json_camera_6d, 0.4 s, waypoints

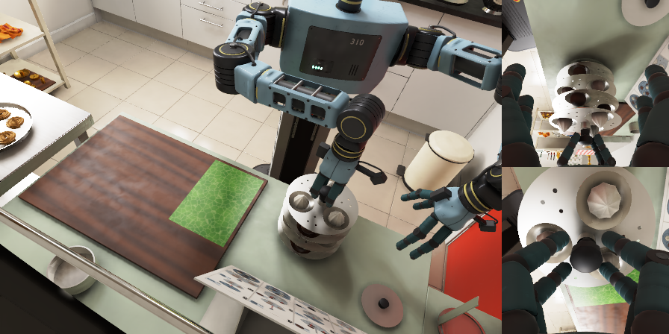R 175 56 732, -8 65 76, -58 59 -56, 30, tips 19 -23 131, 19 23 131, -19 23 131, -19 -23 131. L 352 126 707, -43 47 77, -37 69 -63, 112, tips 19 66 131, 19 -66 131, -19 -66 131, -19 66 131. Base. Camera 776, 9 -65 -76
{"right": {"position": [0.175, 0.056, 0.732], "rotation": [0.811, 0.487, -0.325, -0.580, 0.588, -0.564], "gripper": 0.030, "thumb": [0.019, -0.023, 0.131], "index": [0.019, 0.023, 0.131], "middle": [-0.019, 0.023, 0.131], "ring": [-0.019, -0.023, 0.131]}, "left": {"position": [0.352, 0.126, 0.707], "rotation": [0.823, 0.554, 0.125, -0.366, 0.686, -0.629], "gripper": 0.112, "thumb": [0.019, 0.066, 0.131], "index": [0.019, -0.066, 0.131], "middle": [-0.019, -0.066, 0.131], "ring": [-0.019, 0.066, 0.131]}, "base": [0.000, 0.000, 0.000]}

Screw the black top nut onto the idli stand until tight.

{"right": {"position": [0.174, 0.056, 0.732], "rotation": [0.927, -0.226, 0.301, 0.366, 0.731, -0.576], "gripper": 0.018, "thumb": [0.019, -0.018, 0.131], "index": [0.019, 0.018, 0.131], "middle": [-0.019, 0.019, 0.131], "ring": [-0.019, -0.018, 0.131]}, "left": {"position": [0.352, 0.126, 0.707], "rotation": [0.824, 0.553, 0.124, -0.366, 0.686, -0.629], "gripper": 0.112, "thumb": [0.019, 0.066, 0.131], "index": [0.019, -0.066, 0.131], "middle": [-0.019, -0.066, 0.131], "ring": [-0.019, 0.066, 0.131]}, "base": [0.000, 0.000, 0.000]}
